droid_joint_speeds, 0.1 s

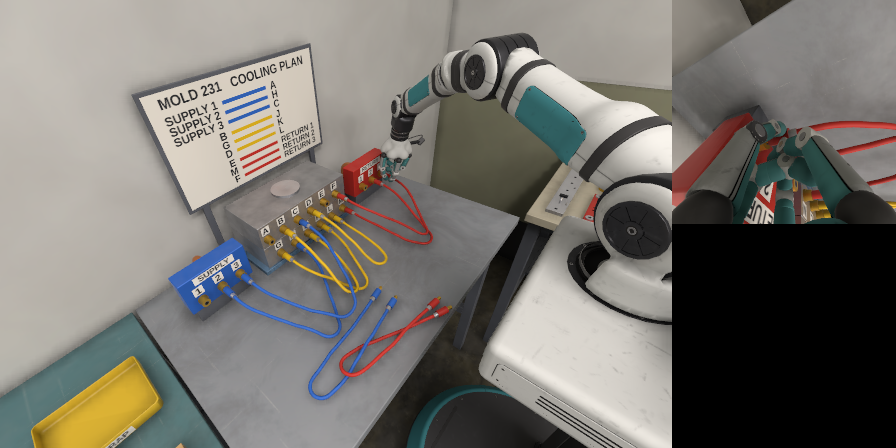R joints 31 69 53 9 51 -139, 704 -360 82, 16 4 -99, -22 97 0, 15, tips 0 -10 147, -15 4 119, 8 17 150, -10 15 150, 21 7 91. Torso joints 774. Base. Camera 140 459 678, 57 -53 -63, -73 -68 -9

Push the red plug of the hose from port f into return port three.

[-0.03, 0.07, -0.15, -0.01, 0.07, 0.04, 1.00, 0.000, 0.000, 0.000, 0.000, 0.000, 0.000, 0.000, 0.000, 0.000, 0.000, 0.000, 0.000, 0.000, 0.000, 0.000, 0.000, 0.000, 0.000, 0.00]
